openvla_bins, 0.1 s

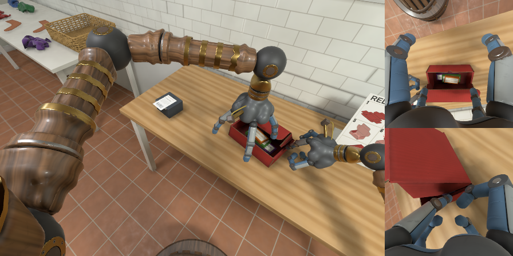R 432 88 776, -43 1 90, 66 68 31, 16, tips 0 -1 179, 34 0 132, -1 34 132, -34 0 132. L 197 18 665, 0 66 75, -99 -9 7, 195, tips 0 109 179, 110 0 179, 0 -110 179, -110 0 179. Base. Camera 734, 0 -66 -76

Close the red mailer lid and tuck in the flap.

129 128 129 128 128 128 2 128 128 128 128 128 128 128 128 128 128 128 128 132 129 134 128 128 129 255 128 128 128 128 128 128 128 128 128 128 128 128 128 128 128
